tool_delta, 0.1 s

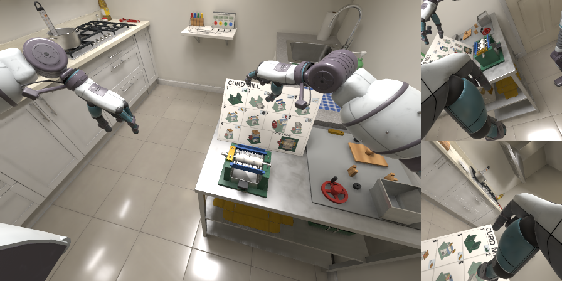R 182 356 573, -9 85 52, -76 -40 52, 52, tips 21 8 153, 22 107 155, 8 55 93. L -308 413 421, 0 100 1, -100 0 7, 50, tips 21 -9 153, 21 -106 155, 9 -54 92. Base. Camera 1546, 0 75 66, 100 0 0

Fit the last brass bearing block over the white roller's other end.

R454472500507499491501t500499500i500501500m500500500 L500500500500500500501t500500500i500500500m500500500
